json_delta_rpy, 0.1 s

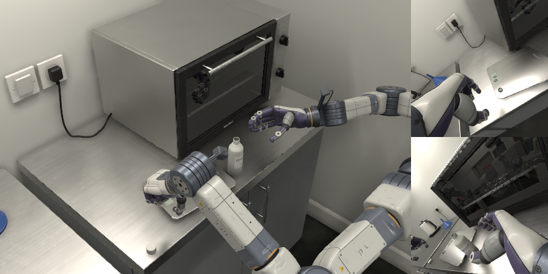R 504 235 102, -1 97 -25, 100 2 6, 68, tips 15 5 125, 21 89 126, 4 89 125, -12 89 122, -28 90 109. L 441 619 107, 4 -7 -100, -100 -9 -4, 26, tips 15 -18 124, 15 -75 126, 7 -43 74, -10 -40 66, -22 -39 60. Camera -187 1042 909, 60 -51 -62, -65 -76 0

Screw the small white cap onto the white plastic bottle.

{"right": {"position": {"x": 0.6, "y": 8.5, "z": -4.7}, "rotation": {"roll": 0.4, "pitch": 0.2, "yaw": 0.0}}, "left": {"position": {"x": -4.1, "y": 16.9, "z": -4.9}, "rotation": {"roll": 0.7, "pitch": 0.6, "yaw": -3.6}, "grip": 0.27}}
